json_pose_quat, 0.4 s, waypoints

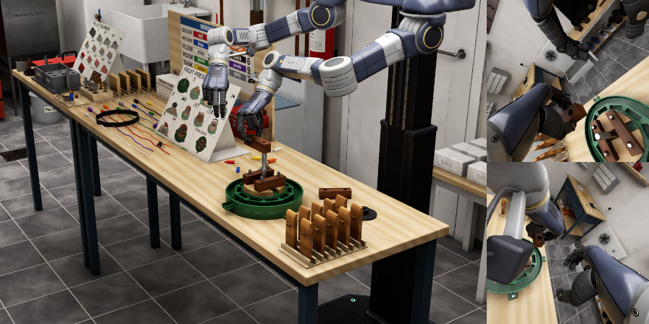R 501 -213 292, 0 0 -100, 64 77 0, 49, tips 15 15 124, 24 79 126, 6 79 125, -10 40 66, -22 39 59. L 475 -74 237, 0 21 -98, -100 -3 0, 20, tips 14 -29 124, 23 -64 125, 7 -64 125, -10 -43 56, -22 -42 51. Base. Camera 1618 1647 979, -50 -78 -37, -84 54 -1
{"right": {"position": [0.501, -0.213, 0.292], "rotation": [0.002, -0.340, -0.940, 0.000], "gripper": 0.049, "thumb": [0.015, 0.015, 0.124], "index": [0.024, 0.079, 0.126], "middle": [0.006, 0.079, 0.125], "ring": [-0.010, 0.040, 0.066], "little": [-0.022, 0.039, 0.059]}, "left": {"position": [0.475, -0.074, 0.237], "rotation": [0.076, -0.714, 0.692, 0.077], "gripper": 0.020, "thumb": [0.014, -0.029, 0.124], "index": [0.023, -0.064, 0.125], "middle": [0.007, -0.064, 0.125], "ring": [-0.010, -0.043, 0.056], "little": [-0.022, -0.042, 0.051]}, "base": [0.000, 0.000, 0.000]}

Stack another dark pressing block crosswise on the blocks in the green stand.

{"right": {"rotation": [0.003, -0.341, -0.940, 0.002], "gripper": 0.048, "little": [-0.021, 0.039, 0.059]}, "left": {"position": [0.458, -0.105, 0.165], "rotation": [0.076, -0.712, 0.694, 0.076], "gripper": 0.006, "thumb": [0.017, -0.053, 0.115], "index": [0.022, -0.051, 0.121], "middle": [0.005, -0.052, 0.120], "little": [-0.021, -0.042, 0.051]}}
